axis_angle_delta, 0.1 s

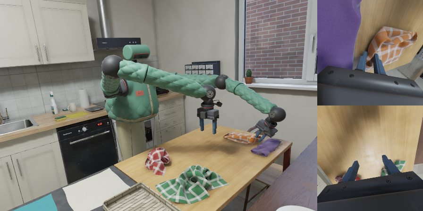R 835 -56 302, 0 0 -100, 100 4 0, 68. L 934 317 155, -50 1 -87, -87 0 50, 20. Base. Camera 1498 -898 707, -77 60 -23, 63 78 -8

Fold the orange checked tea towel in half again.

right position: 0.0 0.0 0.0
left position: 0.1 0.0 0.2; rotation: -1.00 -0.06 0.08 0.2; gripper: 2.7
base: 0.0 0.0 0.0
